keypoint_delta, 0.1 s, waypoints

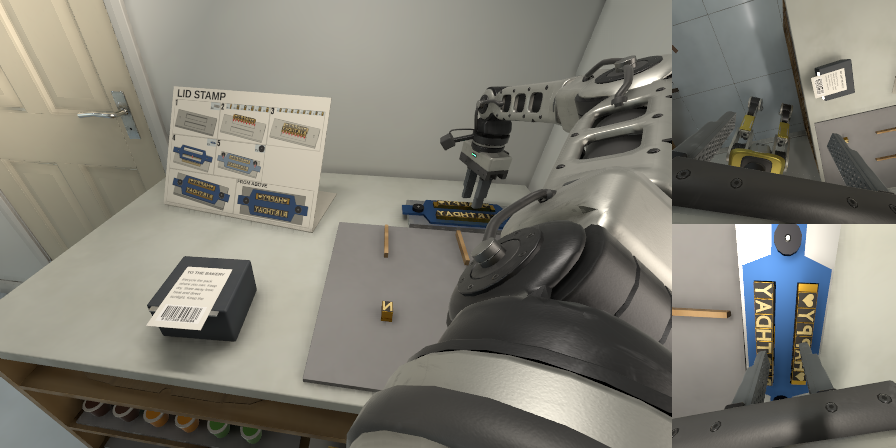R 317 353 605, 0 100 0, -14 0 99, 36. L -271 2 155, 0 100 0, 58 0 82, 110. Base. Head -55 35. Camera 1278, 0 58 82, 100 0 0

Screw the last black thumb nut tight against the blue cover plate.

R470501504518500507479500493 L500500500 E501500
